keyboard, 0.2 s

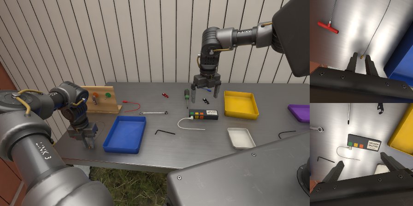R 215 442 688, 0 100 0, 96 0 27, 110. L -345 569 533, -1 100 1, 100 1 -5, 24. Camera 584, -4 55 83, 100 7 0

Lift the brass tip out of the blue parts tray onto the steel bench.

L> r6
